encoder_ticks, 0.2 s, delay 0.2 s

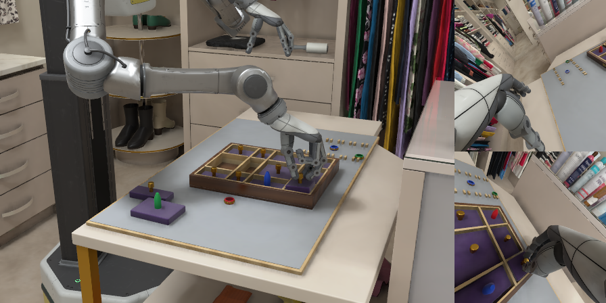R joints 13 50 -23 94 44 -50 5, 626 -448 78, 3 -6 -100, 95 30 2, 10, tips 17 41 136, 26 64 134, 6 70 135, -11 43 72. L joints 33 35 -58 141 12 -110 76, 476 105 242, 0 0 -100, -100 0 0, 104, tips 9 10 133, 25 -112 135, 6 -113 135, -11 -113 131. Torso joints 784. Base. Camera 701 -1606 563, -19 92 -35, 98 20 0
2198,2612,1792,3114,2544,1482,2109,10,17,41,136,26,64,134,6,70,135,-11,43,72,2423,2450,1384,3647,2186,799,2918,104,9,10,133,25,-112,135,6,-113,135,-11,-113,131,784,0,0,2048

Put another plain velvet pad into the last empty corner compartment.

2212,2615,1788,3078,2608,1491,2077,0,19,53,132,24,55,131,7,70,135,-11,43,72,2423,2450,1384,3647,2187,798,2918,104,9,10,133,25,-112,135,6,-113,135,-11,-113,131,784,0,0,2048
